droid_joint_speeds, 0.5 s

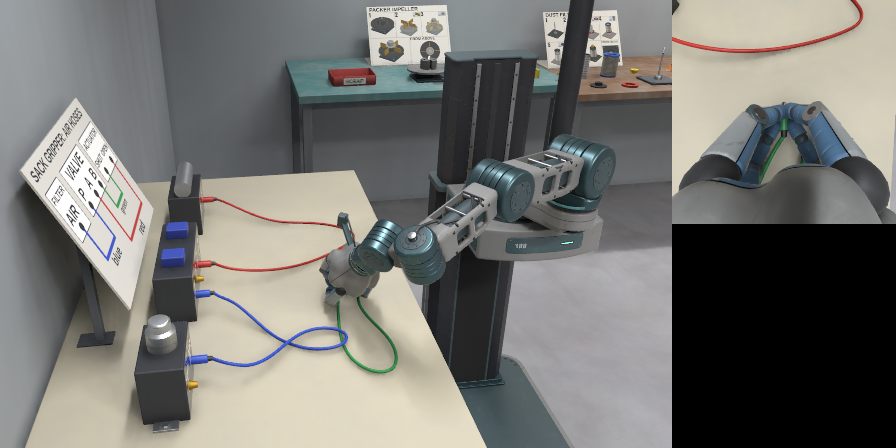R joints -24 82 78 39 77 44 173, 225 -443 25, -69 -23 -69, 24 82 -52, 6, tips 0 -6 160, 10 0 160, 0 19 156, -19 0 156. Torso joints 593. Base. Camera 1375 -604 747, -88 12 -45, 14 99 0

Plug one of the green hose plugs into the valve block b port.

[0.02, 0.00, -0.13, 0.04, 0.05, 0.00, -0.12, 1.00, 0.000, -0.012, 0.011, 0.015, 0.000, 0.016, 0.000, 0.017, 0.014, -0.016, 0.000, 0.011, 0.000, 0.000, 0.000, 0.000]
